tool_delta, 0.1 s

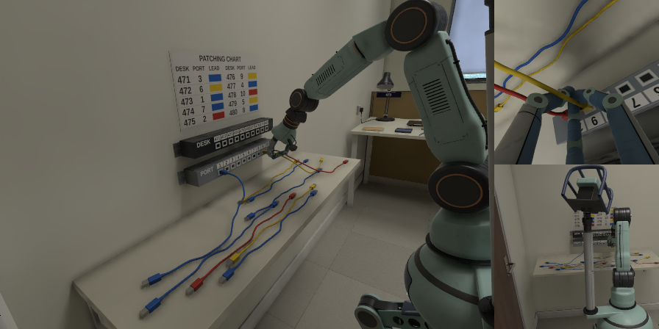R 80 297 951, -42 84 35, -86 -49 14, 0, tips 0 -11 148, 4 0 142, -7 -1 145. Base. Camera 413, -2 33 94, 100 6 0

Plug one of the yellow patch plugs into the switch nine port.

R499502503500500500500t500503499i494498496m503503499 B500500500
